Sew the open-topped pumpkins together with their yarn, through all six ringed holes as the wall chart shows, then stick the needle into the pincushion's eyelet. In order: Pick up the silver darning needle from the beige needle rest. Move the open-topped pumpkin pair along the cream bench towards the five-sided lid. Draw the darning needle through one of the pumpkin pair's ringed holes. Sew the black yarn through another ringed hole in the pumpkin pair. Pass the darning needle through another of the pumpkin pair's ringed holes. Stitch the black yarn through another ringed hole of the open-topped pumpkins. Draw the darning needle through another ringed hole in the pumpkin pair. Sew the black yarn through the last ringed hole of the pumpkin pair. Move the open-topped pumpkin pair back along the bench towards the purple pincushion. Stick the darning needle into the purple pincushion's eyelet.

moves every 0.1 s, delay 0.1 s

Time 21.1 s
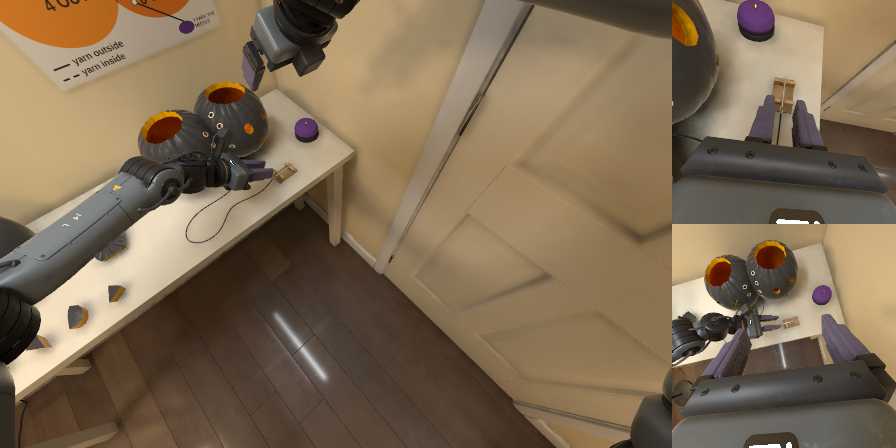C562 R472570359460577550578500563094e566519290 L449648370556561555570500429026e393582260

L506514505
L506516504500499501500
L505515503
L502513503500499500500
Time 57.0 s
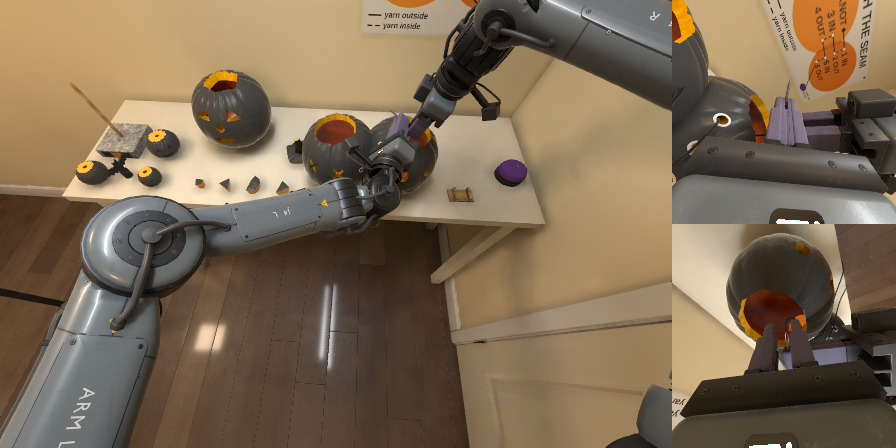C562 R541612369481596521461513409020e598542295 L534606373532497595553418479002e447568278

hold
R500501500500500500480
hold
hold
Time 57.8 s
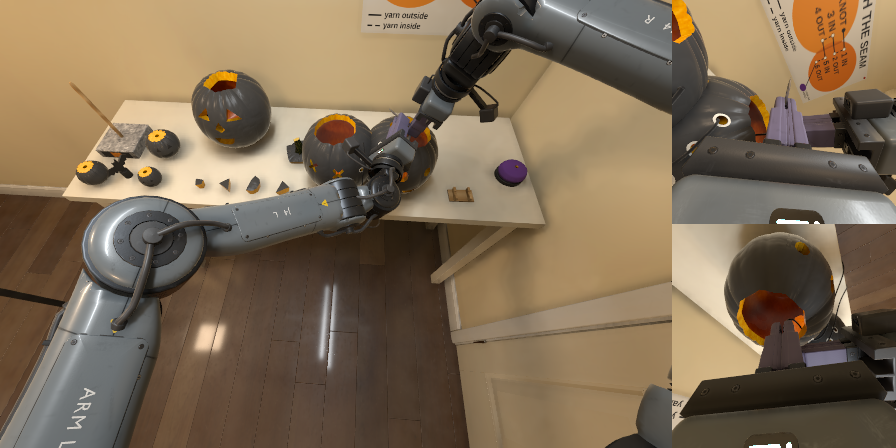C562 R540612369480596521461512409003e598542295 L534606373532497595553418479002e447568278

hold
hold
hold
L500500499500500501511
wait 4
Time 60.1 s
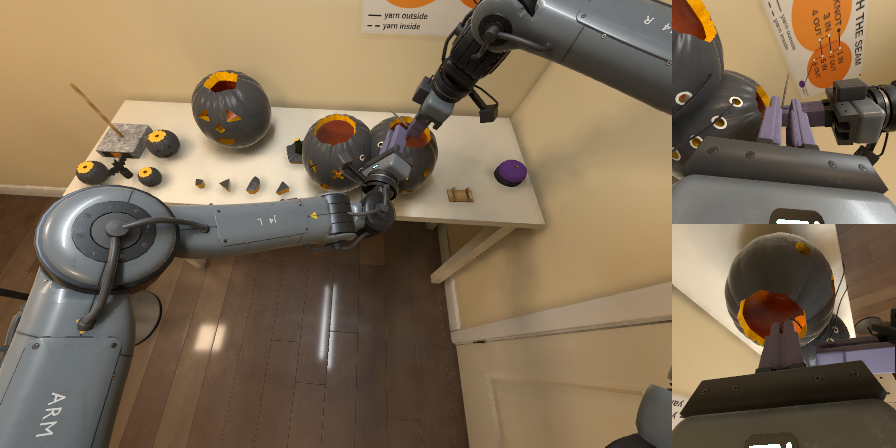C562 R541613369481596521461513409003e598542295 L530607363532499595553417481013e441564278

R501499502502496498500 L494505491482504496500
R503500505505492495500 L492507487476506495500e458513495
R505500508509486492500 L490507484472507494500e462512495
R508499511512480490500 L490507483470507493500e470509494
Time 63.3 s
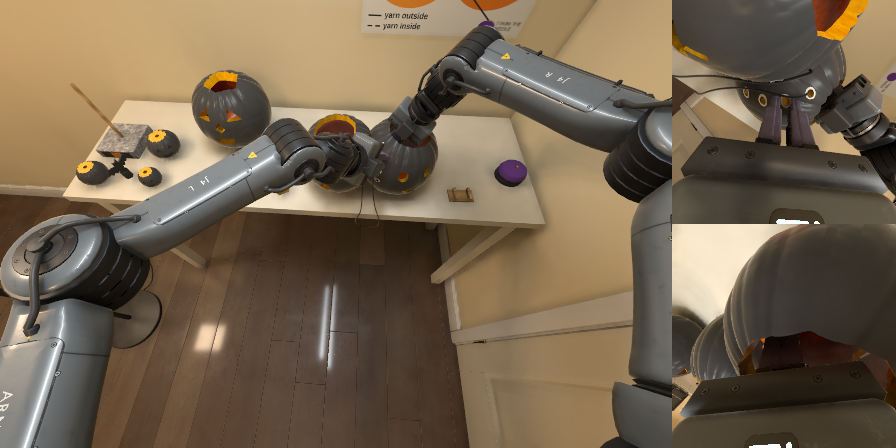C562 R531636380462591515576540448003e589557302 L524625359556563554539423550013e425575276

R497500496497499503500
R497500495496498504500
R497500497497498503500
R498500498498499502500
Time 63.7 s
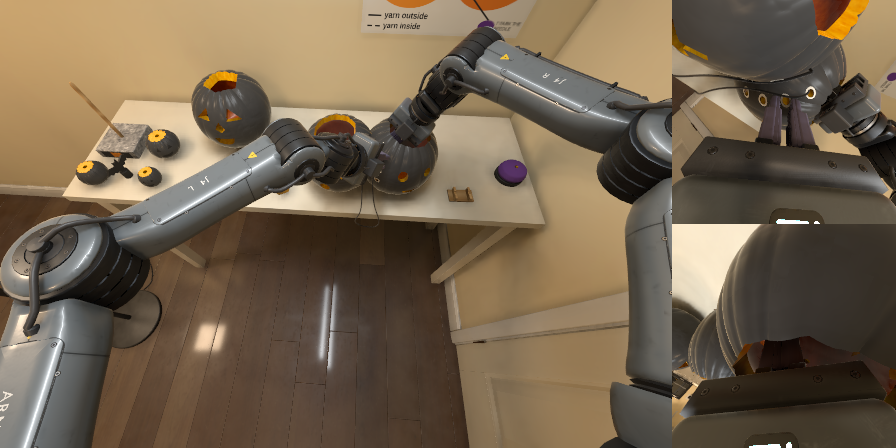C562 R529636379457590509575541448003e588559303 L524625359556563554539423550013e425575276

hold
hold
hold
R500500499500499501500
R498500498499499503500
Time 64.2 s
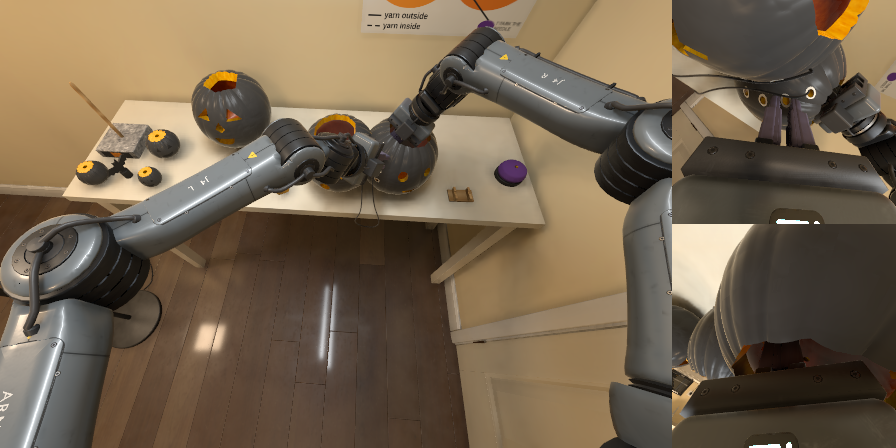C562 R529636378456589508575541448003e589559303 L524625359556563554539423550013e425575276

R497500496497498505500
R496499495496497505500
R495498494496497505500
R495498493496497505500
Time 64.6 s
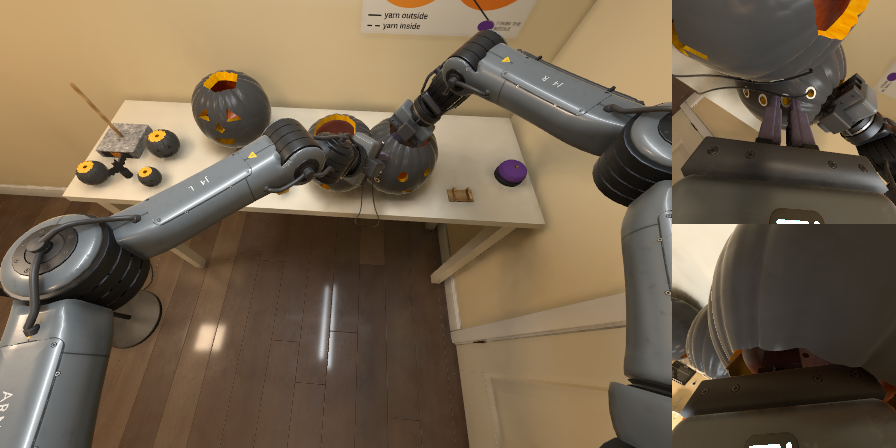C562 R527636376450586502574544449001e588561303 L524625359556563554539423550013e425575276

R497499494496498505500
R497499495496498504500
R498499496497498502500
R498499498498499501500
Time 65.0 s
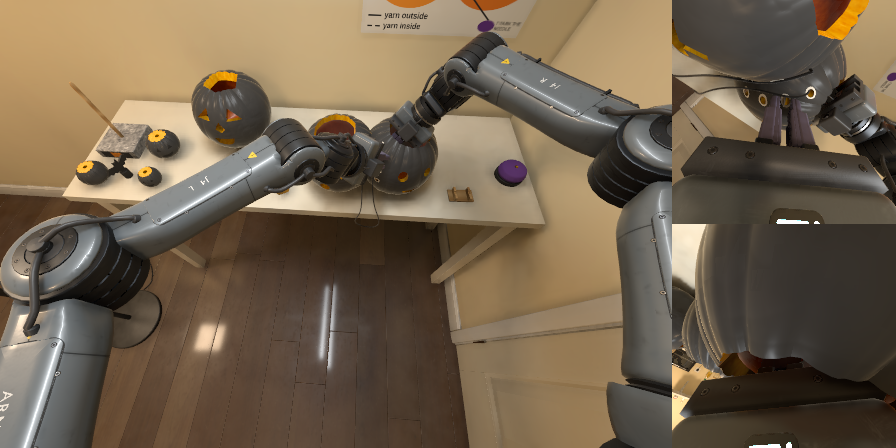C562 R526635374444583495572546448001e587561304 L524625359556563554539423550013e425575276

R500500499
hold
hold
L500500500500500499487
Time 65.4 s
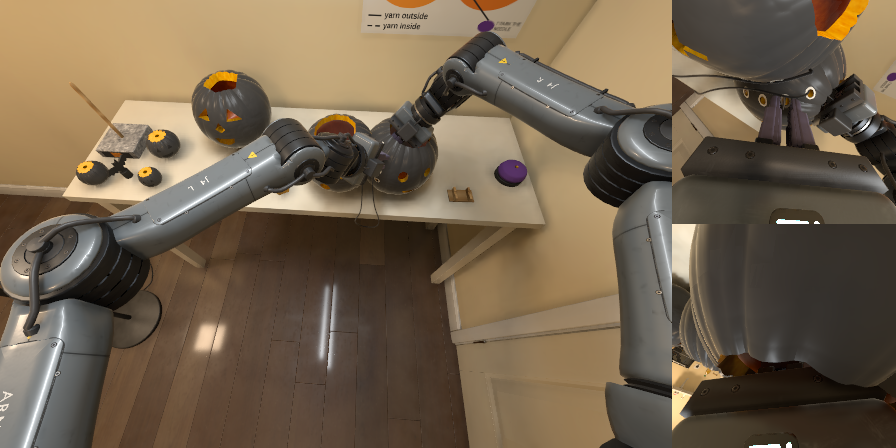C562 R526635373444583494572545448001e587562304 L524625359556563554539423550013e425575276

hold
L500500500500500500500
L500500500
L500500500
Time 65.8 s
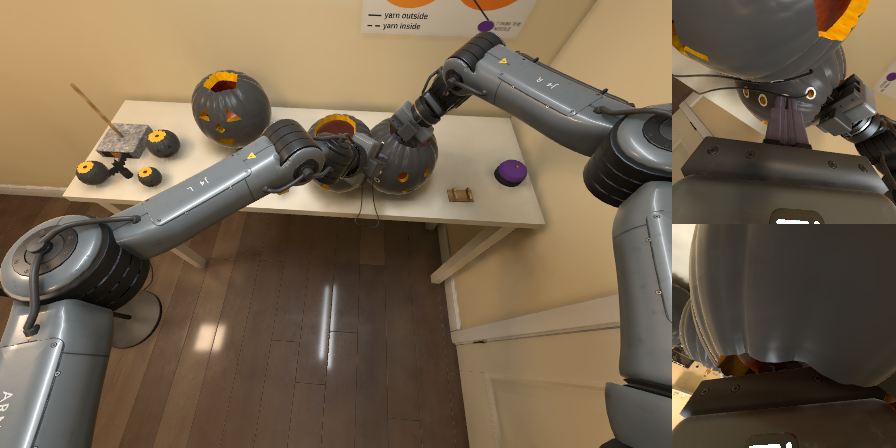C562 R526635373444583494572545448001e587562304 L524625359557563553538422550002e425575276

hold
hold
hold
R500500500500500500510
R500500500500500500509
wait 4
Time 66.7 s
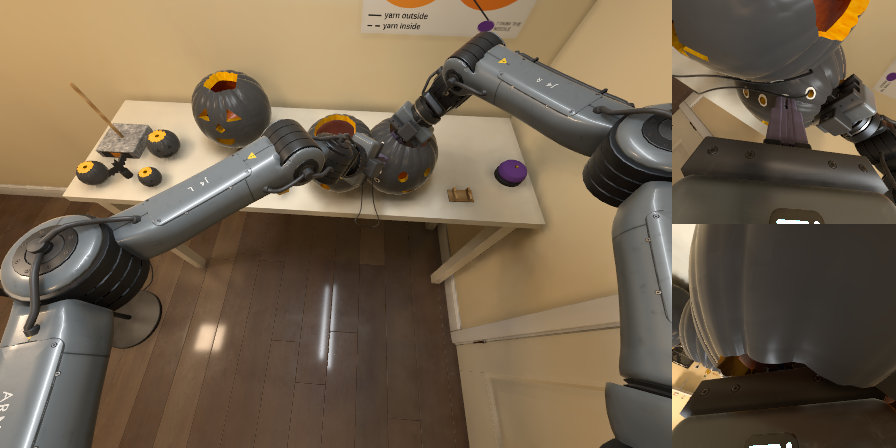C562 R526635373444583494573545448009e587562304 L524625359557563554538422550002e425575276

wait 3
L499499499
L499498497
R500500500501500499500 L499496495499499501500
R503500500501499497500 L499494494497497503500
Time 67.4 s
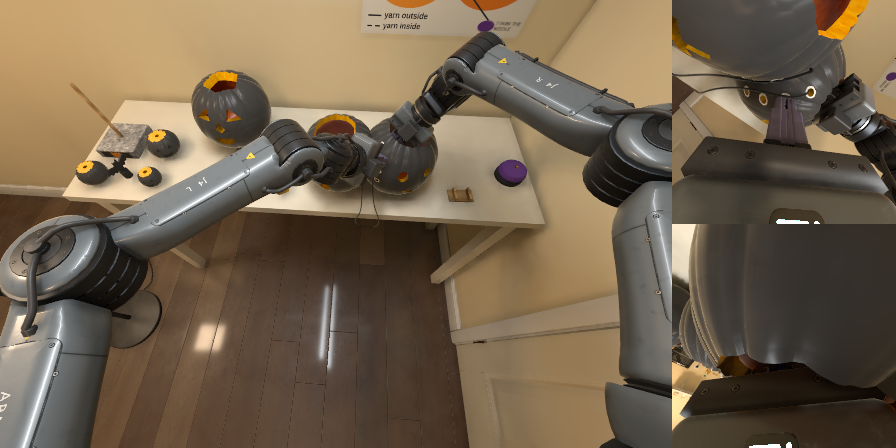C562 R526635373444583494573545448008e587561304 L524624358556563554539423550002e424574276

R506499501500499493500 L500492493494495505500
R510499502500499489500 L501492493494495505500
R512499502501499487500 L501492493495496504500
R513497502501499487500 L500493493497497503500
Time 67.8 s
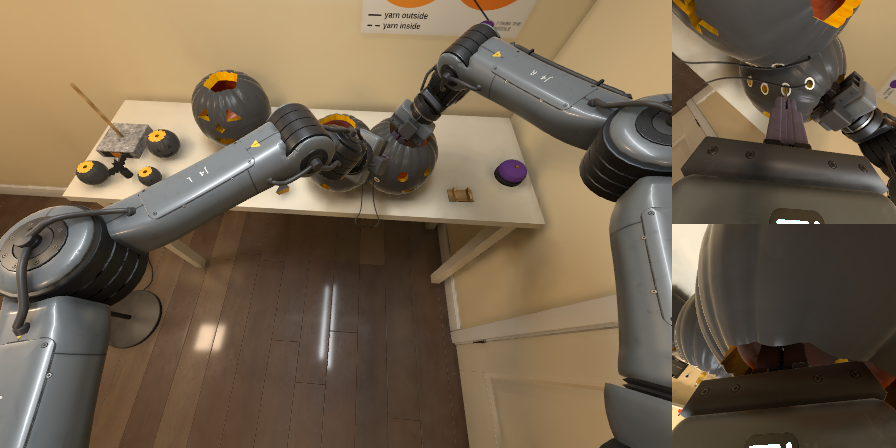C562 R529635374455589494578536450009e581557305 L524621355549570552540429558002e428569277

R512494503501499490500 L500493493
R511492505502500494500 L500493493
R510492506502501497500 L499493493
R509493508502502498500 L500493493499500500500
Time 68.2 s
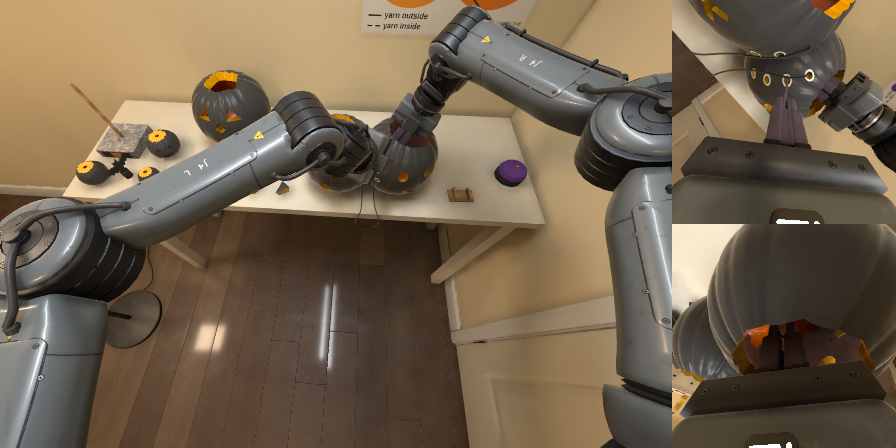C562 R534632375466594495583528451009e578554305 L524618352546572552540431560002e428567277

R508493510502501499500 L499493493
R507494509502501499500 L499492493
R505496507 L499492492
R503498504 L499491490e495491498
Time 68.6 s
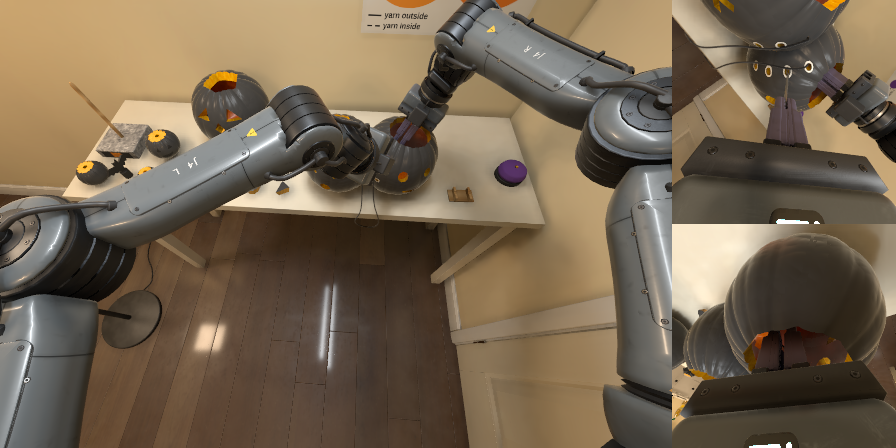C562 R538629379468595499582527450009e575553305 L523614349546572551540431561002e426565276

L499489487
L496486485500500499500
L491484483499500496500
L482482481497500492500
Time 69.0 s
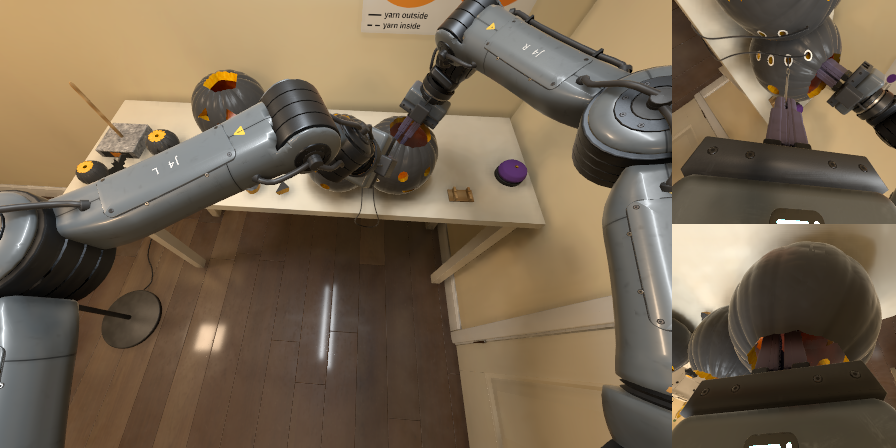C562 R538629380468595499582527450009e575552305 L522608342547571551539431561002e421562275

L473481480496500488500
L467480479496500485500
L463479479495500484500
L462479479495500483500
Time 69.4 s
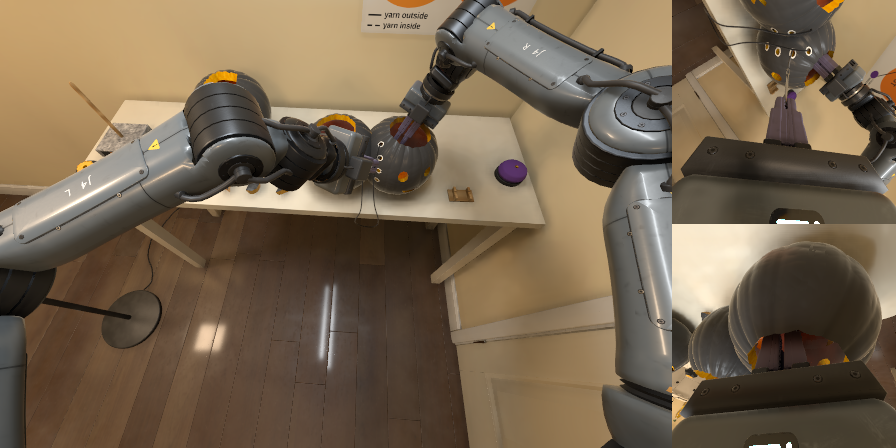C562 R538629380468595499582527450009e575552305 L510600333560564548525428565002e399568266

L461478479495500483500e452517465
L461478478495500483500e455513461
Re502497499 L461479478495500484500
L461478478496500486500
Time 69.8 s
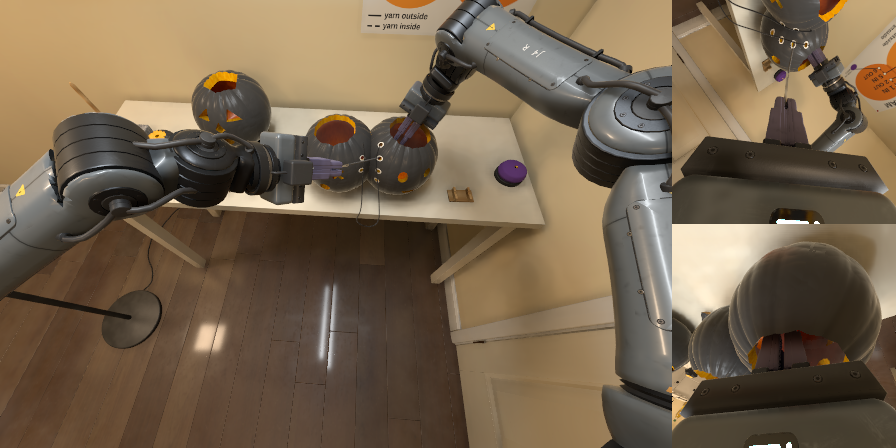C562 R538629380468595499582527450009e575552305 L492590324574550544506429570002e379574249

L461476476497500489500
L460477475497500491500
L460477474498501493500
L461476473499501494500
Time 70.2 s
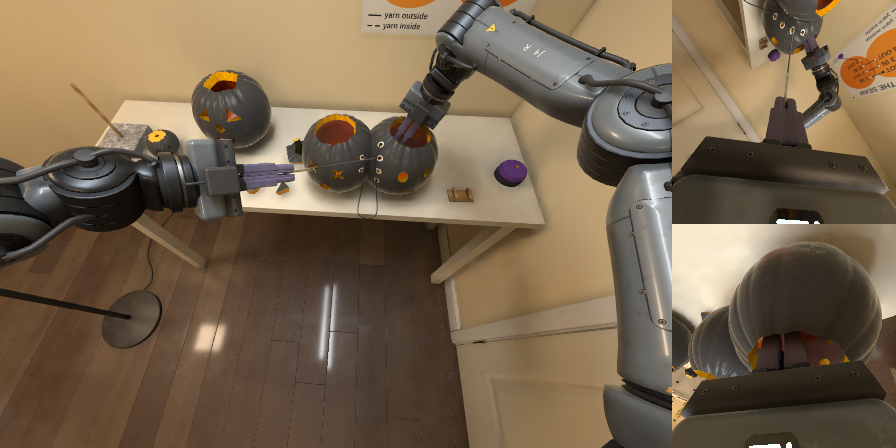C562 R538629380468595499582527450009e575552305 L475580313581539543494433574002e367576229

L460476473498500494500
L460476474498500494500
L460476474498500495500
L460475473498500495500
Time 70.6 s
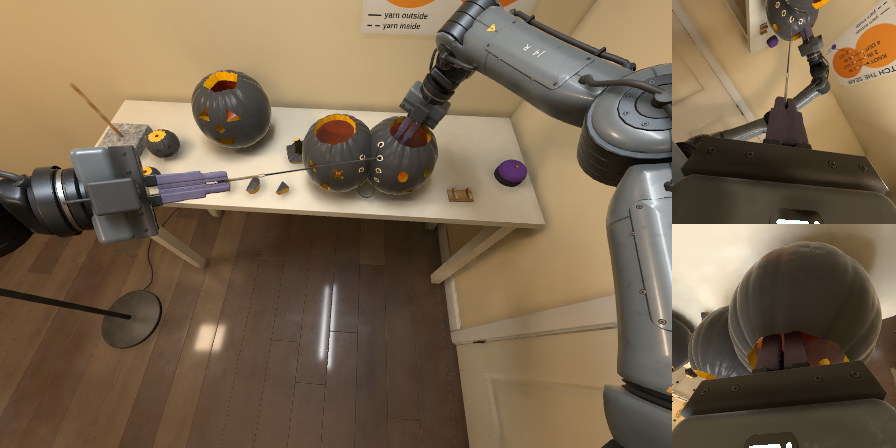C562 R538629380468595499582527450009e575552305 L457569301585533542488435575002e360574207

L460475473499501494500
L460476473499501494500
L460476474498500494500
L460476474498500494500
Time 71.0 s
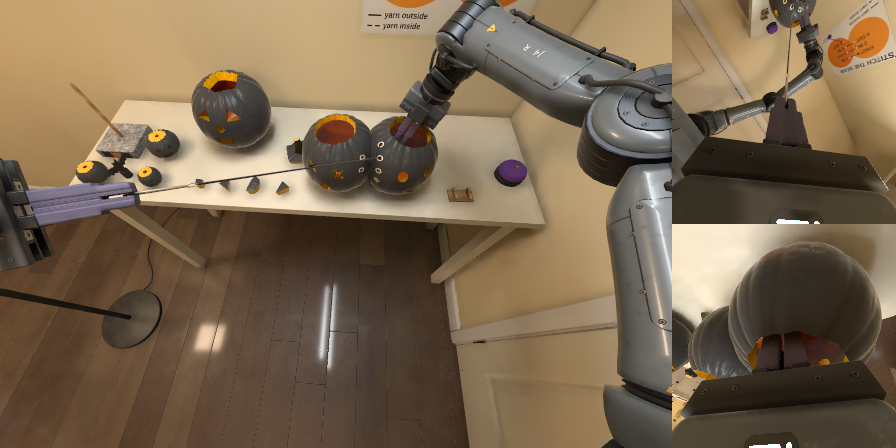C562 R538629380468595499582527450009e575552305 L439558289587527541482438577002e359570186

L460476473499500494500
L460476473499500494500
L460476474498501494500e507496470
L463477476498501495500
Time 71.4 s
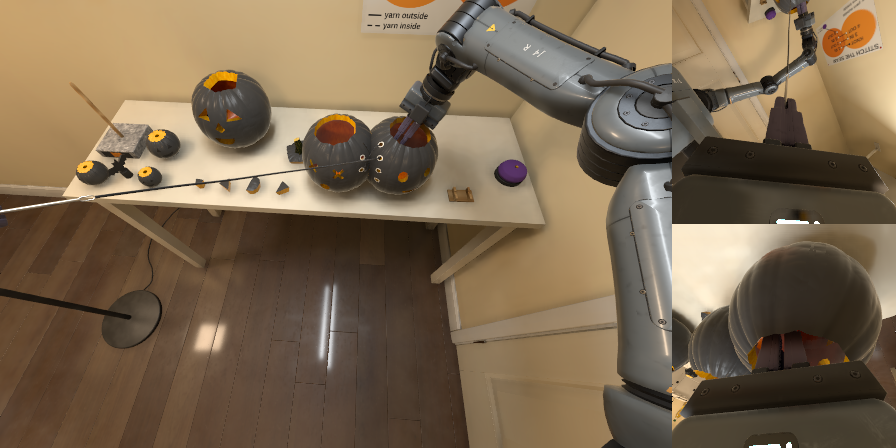C562 R538629380468595499582527450009e575552305 L421548277589520541477442578002e363565168

L468480479499500496500
L473483482
L478486485
L483488487500500499500
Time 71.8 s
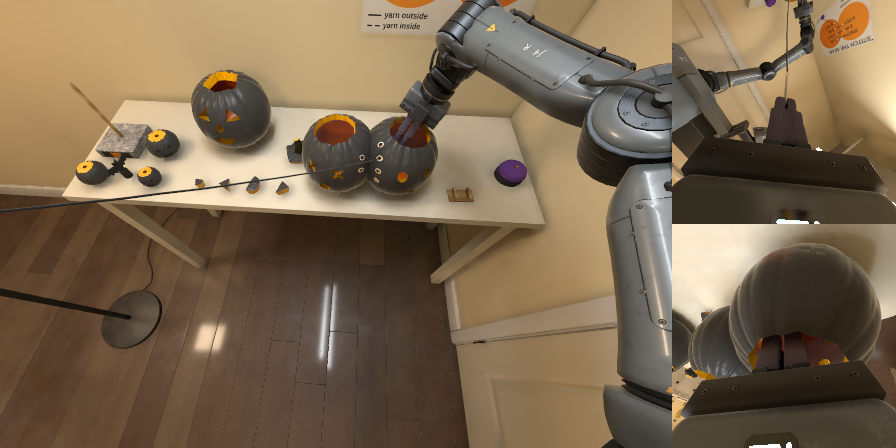C562 R538629380468595499582527450009e575552305 L409540268590516541474444579002e365565162

L485489488
L486490490
L489492492
L493494494
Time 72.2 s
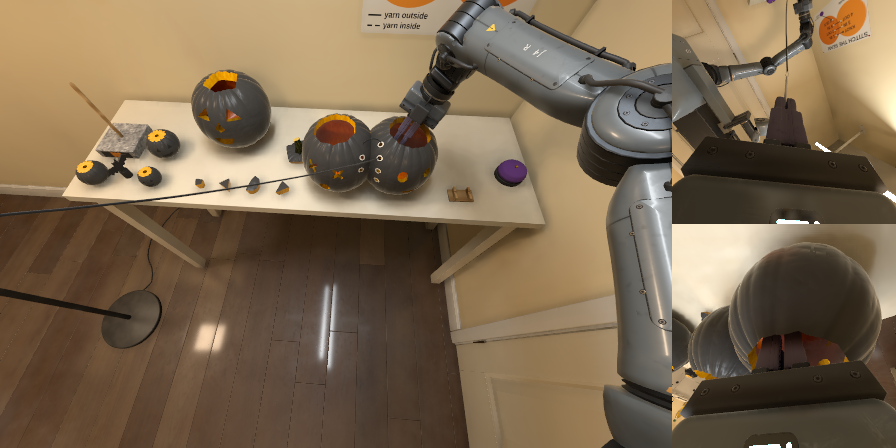C562 R538629380468595499582527450009e575552305 L401534262590515541474444579002e366564160

hold
hold
hold
hold
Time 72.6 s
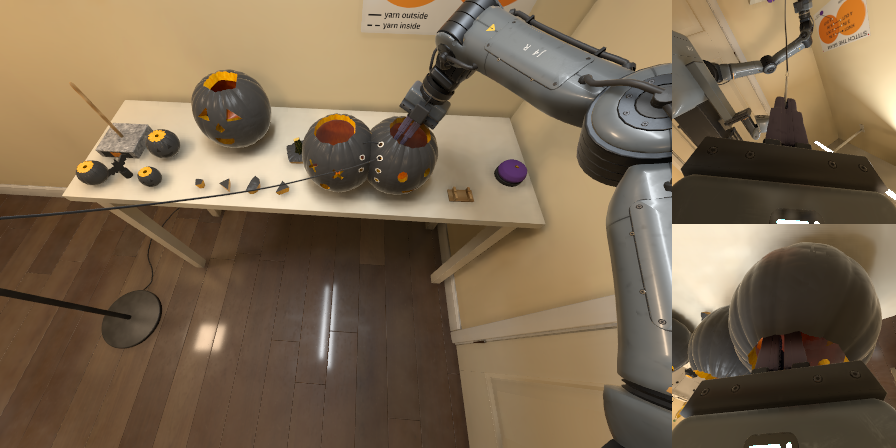C562 R538629380468595499582527450009e575552305 L400533261590516541474444579002e366564159

hold
hold
R502497499501500500500 L503502506505502500500
R503494499502501499500 L507505512510503501500
R505489498503502499500 L512509520518504501500
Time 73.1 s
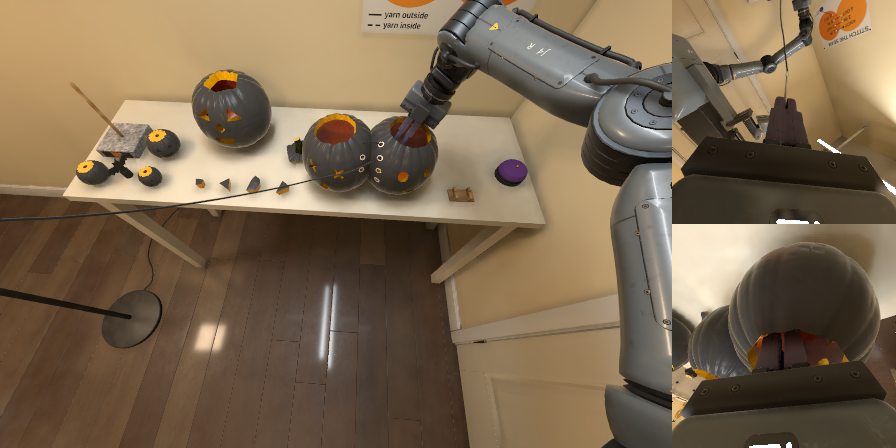C562 R539628380469595501582527450009e577550304 L401534264591513540476438575002e365565161

R506484497504502499500 L516512526525506502500
R506480495505503499500 L519513530528507502500
R502476495506504499500 L520514532529507502500
R500473495507503499500 L520515532530508502500
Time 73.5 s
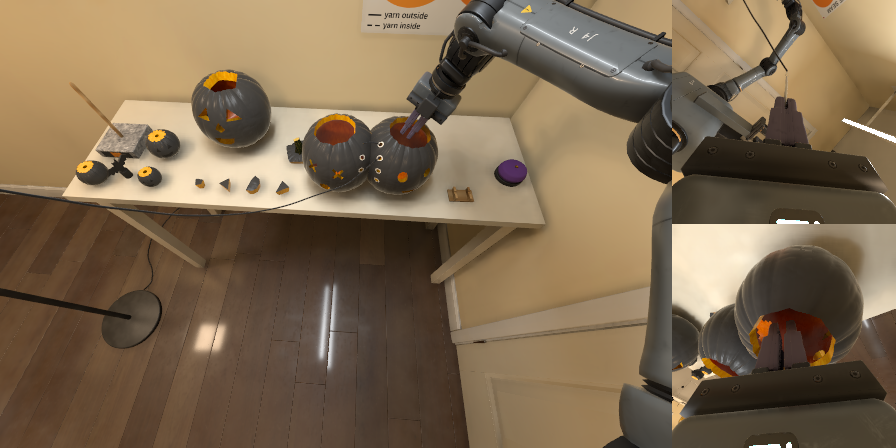C562 R541619378470595509580530448009e587545300 L409540277594501533485412545002e362568172

R498471494507502500513 L520515532530508502500
R493470493508497500500 L520515532530507502500
R486471491511491500500 L520516531530507502500
R477472487516482500500 L519515530530507502500
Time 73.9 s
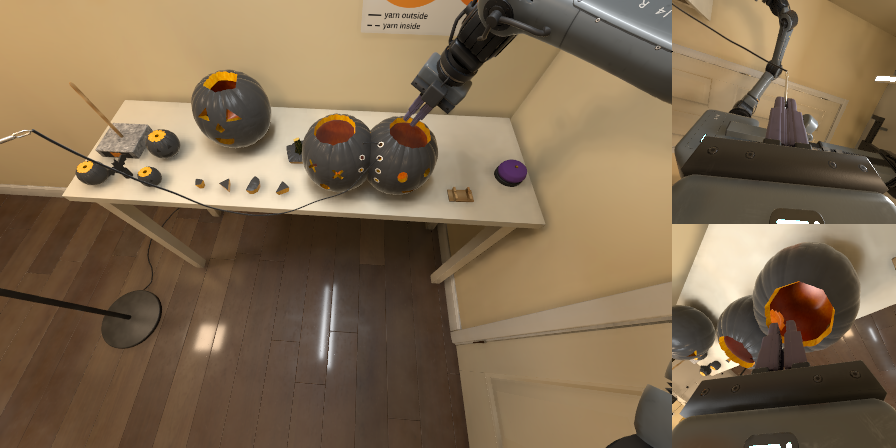C562 R537606375470593521582537457014e596539294 L418547291598492519491400502002e359573192

R469473483520475499500 L518514528528506503500
R464473481522472499500 L514512521521505502500
R462474480523471500500e517492486 L509508514514503501500
R462474479524470500500 L505504507507501501500
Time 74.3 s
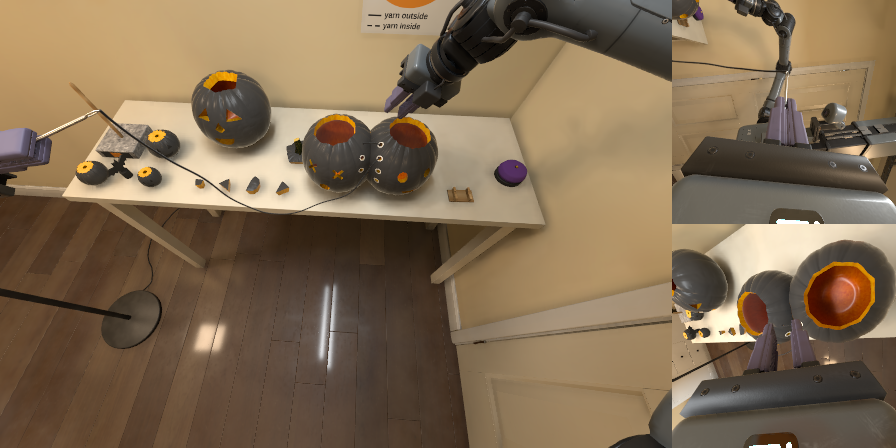C562 R522594366459584537591542507022e604535288 L425552300599490508493405470002e360575208

R462474478524470500500
R461474478523471500500 L499500500500500500500
R461473478524471499500
R462474477524470499500e503496495
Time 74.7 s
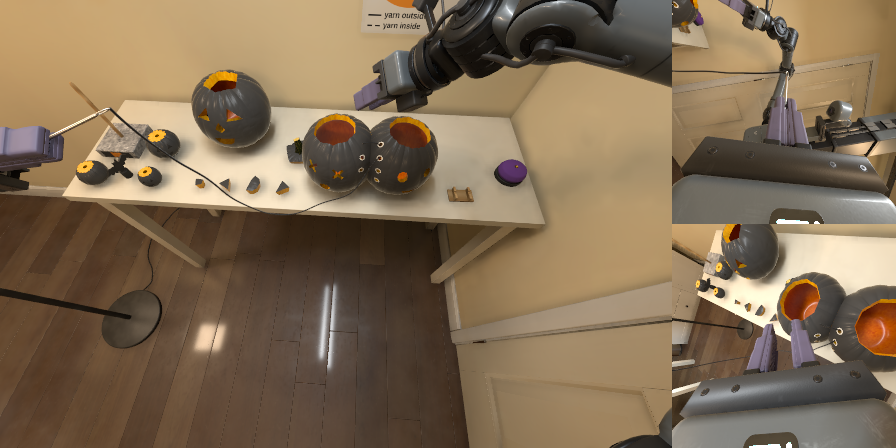C562 R505582357442569543576527559022e608534285 L425553301599490508493406468002e360575208

R462474477523470500500
R462473476524470500500
R461474475524470500500
R462475475524470499500
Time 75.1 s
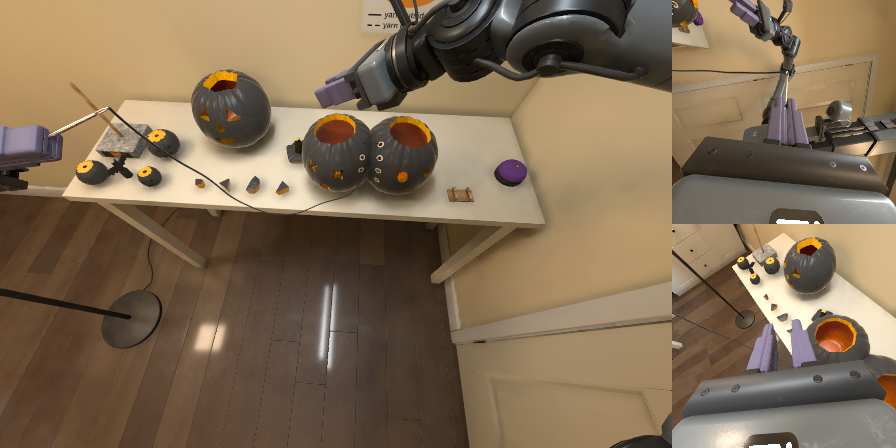C562 R488570346424555534540498592022e607532285 L425552301599490507493405468002e360575208

R462475475524470499500e487492504
R463474475523470500500e483489504
R464474474523470500500
R464475473524470499500
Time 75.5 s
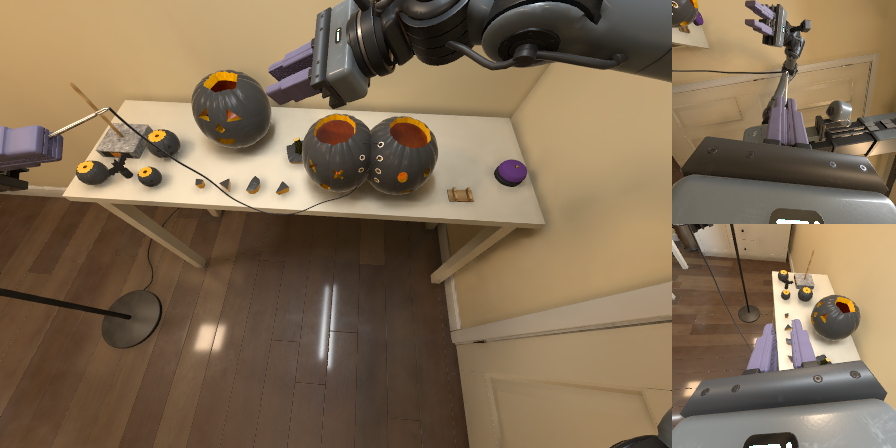C562 R473560336414548518501467594022e602529286 L425552301599490507493405468002e360575208

R464476474524471499500
R465477474523472500500 L500500500
R466479474522473500500
R467486477517479500500
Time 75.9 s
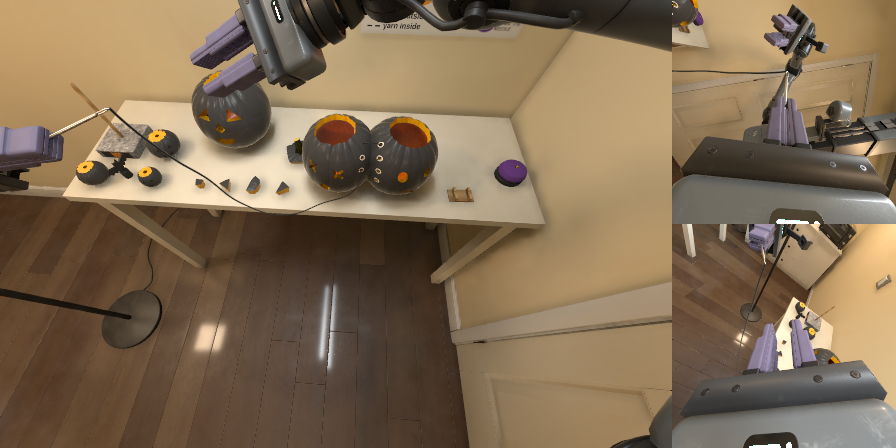C562 R455549322412547493460434563022e586523289 L425553301599490507493405468002e360575208

R469493480511486500500
R474499483506492500500
R479503487
R487504492
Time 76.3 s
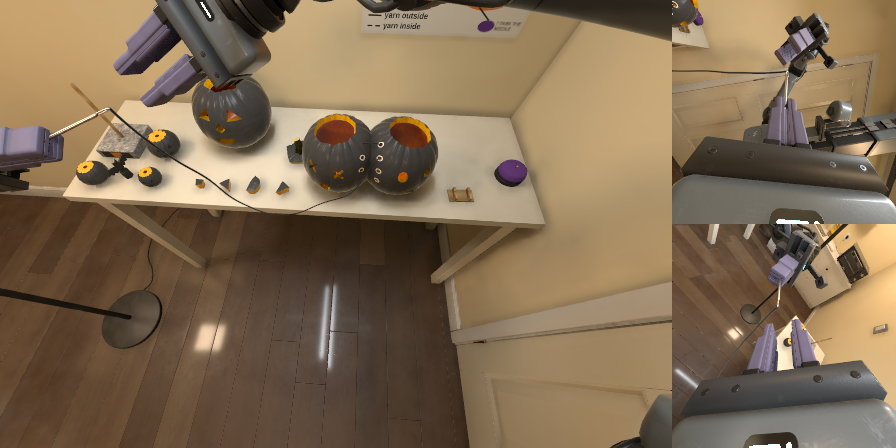C562 R443548315414548486451427549022e575520290 L425553301599490507493405468002e360575208

R494502497
R498501499
hold
hold
hold
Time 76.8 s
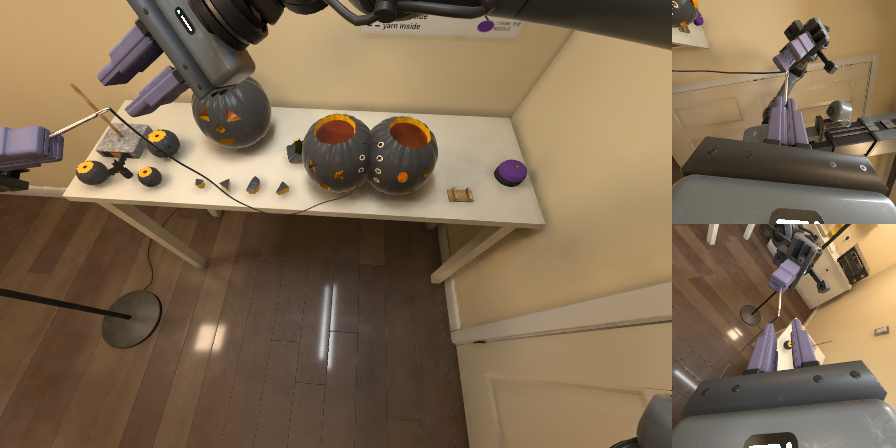C562 R442548314413548486452427549022e574520290 L425553301599490508493405468002e360575208

B500501497
B500502489
B500504477
B500507465
B500510455
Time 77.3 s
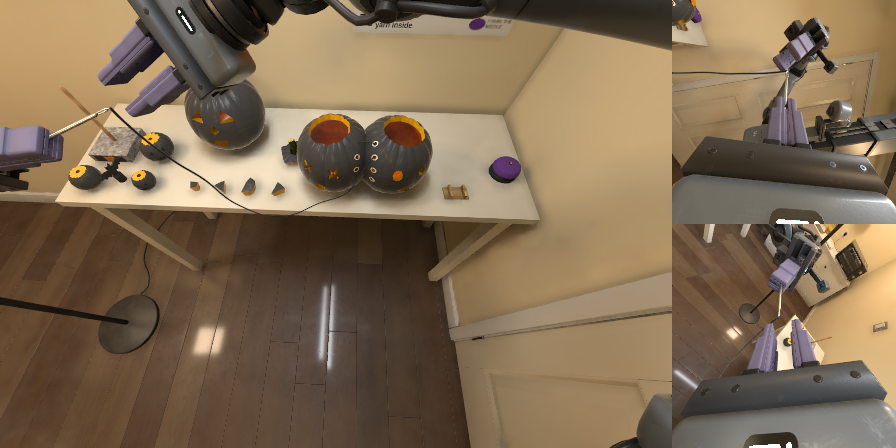C562 R442548314413548486452427549022e575520289 L425553301599490507493405468002e360575211

B500512446
B500513438
B500514431
B500514427
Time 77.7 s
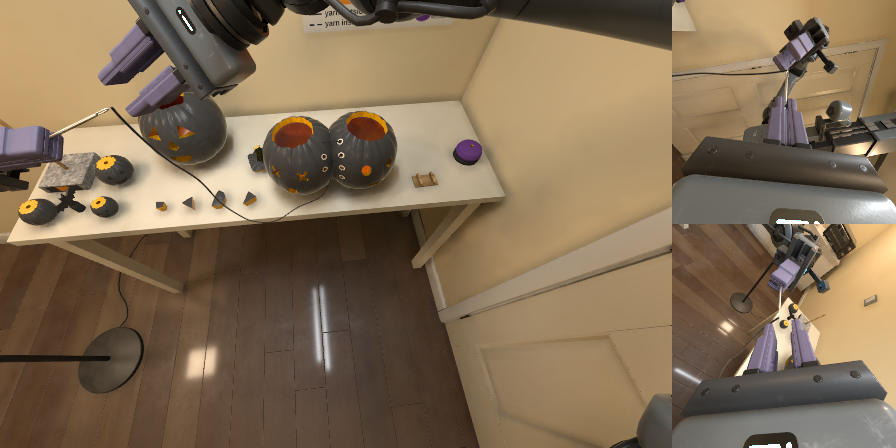C562 R442548314413548486452427549022e576520288 L425553301599490507493405468002e360575212

B500515425
B500515425
B500515426
B500514430
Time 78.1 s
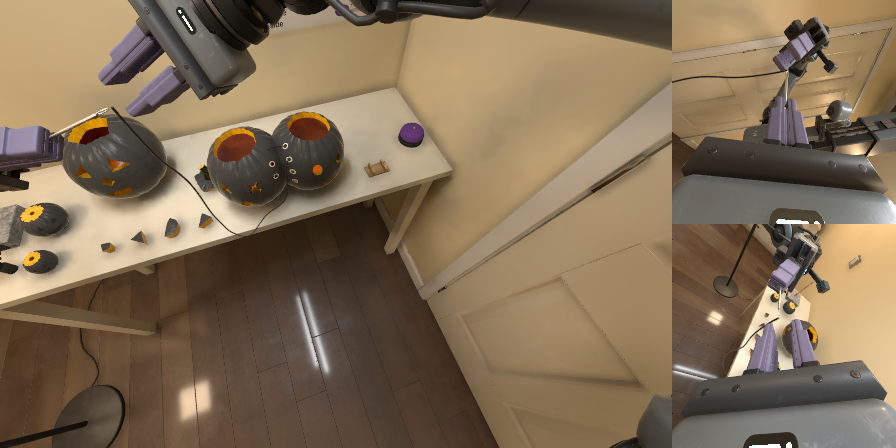C562 R442548314413548486452427549022e576520288 L425553301599490507493405468002e360575212

B500513436
B500512443
B500510451
B500508462
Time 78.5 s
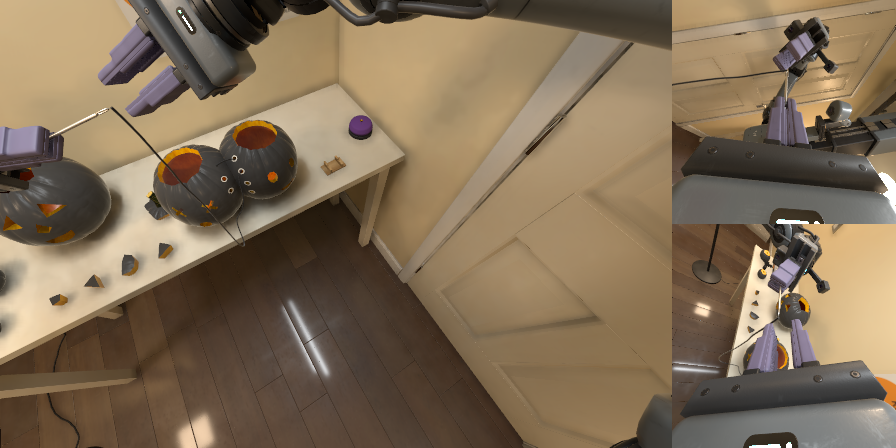C562 R442548314413548486452427549022e575520289 L425553301599490507493405468002e360575211

B500506473
B500503485
hold
hold
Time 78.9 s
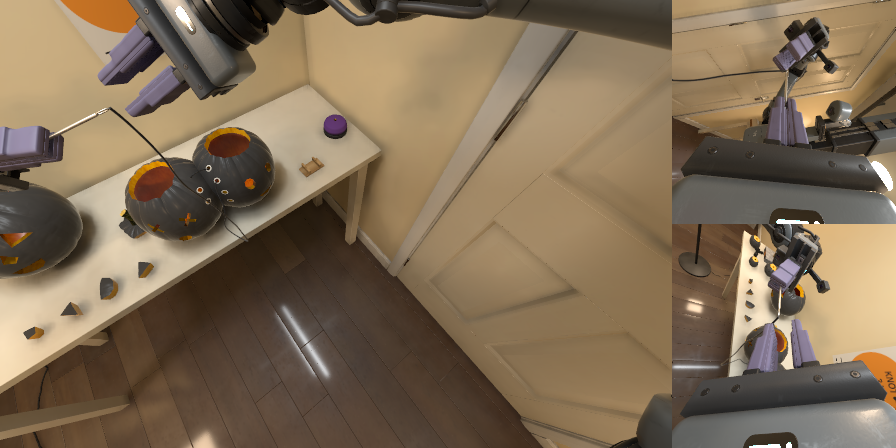C562 R442548314413548486452427549022e574520290 L425552301599490507493405468002e360575208

hold
hold
hold
R499501499497503499500
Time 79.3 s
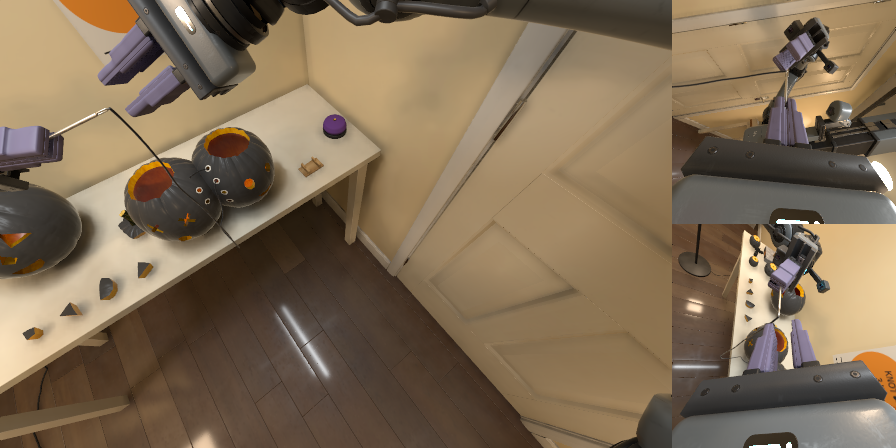C562 R442548314413548486452427549022e574520290 L425553301599490508493405468002e360575208

R498502497493505498500
R496503494490507497500
R494504493489509496500
R493503494491508497500
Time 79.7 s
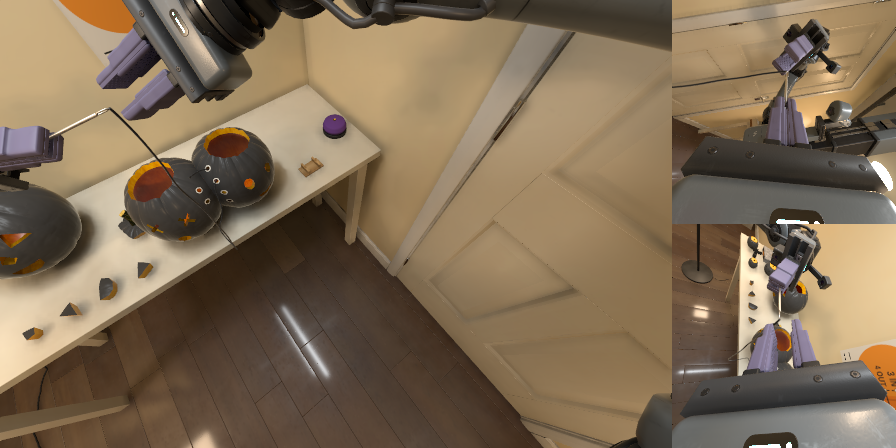C562 R441549312414549487453434559022e573520290 L425553301599490508493405468002e360575208

R493502495495504498500
R494502497
R496501498
hold
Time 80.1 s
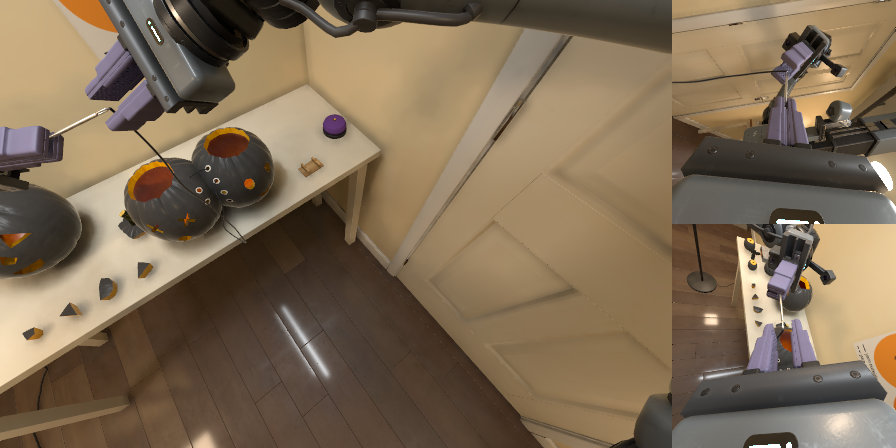C562 R438550310415551489456441568022e570520290 L425553301599490508493405468002e360575208

hold
R500500500500500500478
hold
hold
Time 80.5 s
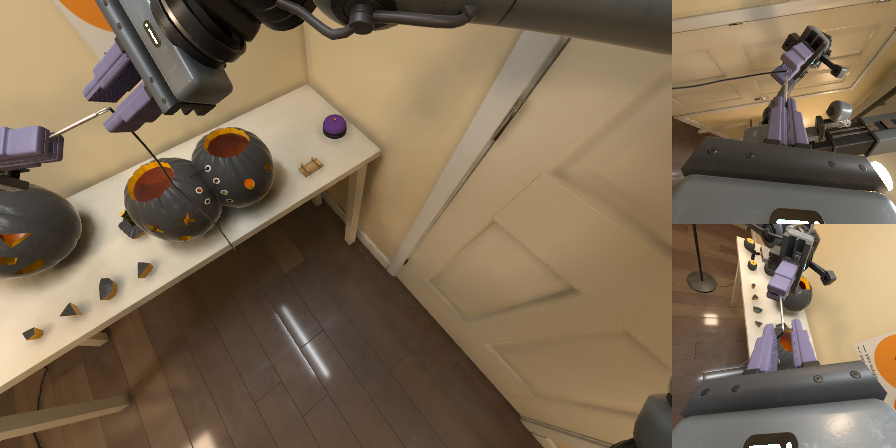C562 R437550310415551489456441568022e570520290 L425553301599490508493405468002e360575208

hold
hold
hold
hold
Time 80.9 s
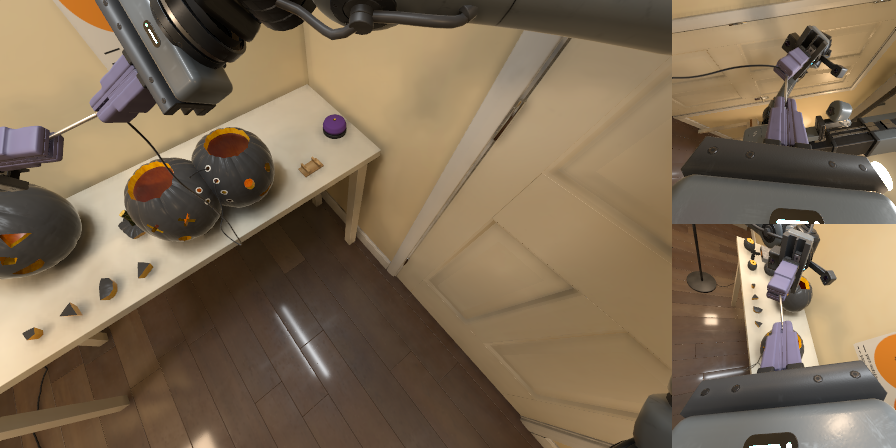C562 R437550310415551489456441568001e570520290 L425553301599490507493405468002e360575208

hold
hold
hold
hold
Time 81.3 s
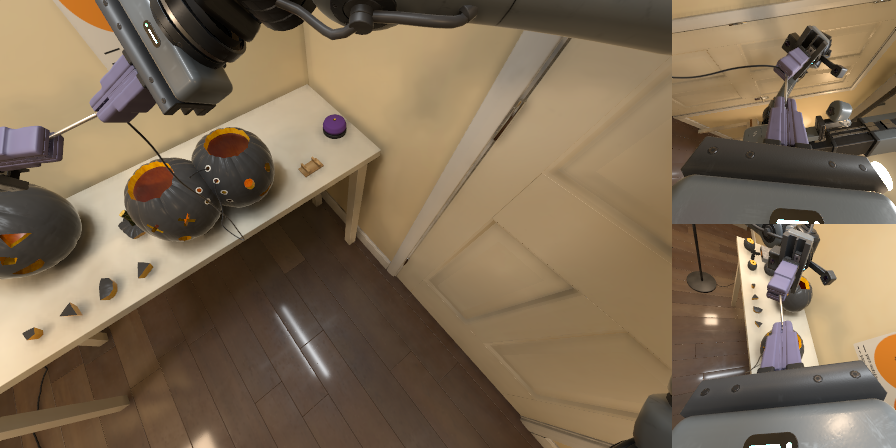C562 R437550310415551489456441568001e570520290 L425553301599490507493405468002e360575208

hold
hold
hold
hold
